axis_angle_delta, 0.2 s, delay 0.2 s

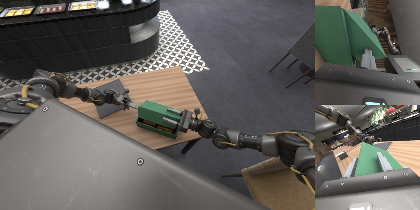R 403 114 171, -6 100 -1, 99 6 -13, 55. L 390 287 131, 3 -100 0, -21 -1 98, 0. Base. Head 26 58. Camera 111 30 748, 48 23 -85, 44 -90 0

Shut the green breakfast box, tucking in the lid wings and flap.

right position: -1.0 -0.1 -1.7; rotation: -0.11 -0.99 -0.11 8.7; gripper: 5.4
left position: 0.4 3.7 1.1; rotation: 0.17 0.34 0.92 9.1; gripper: 1.5
base: 0.0 0.0 0.0
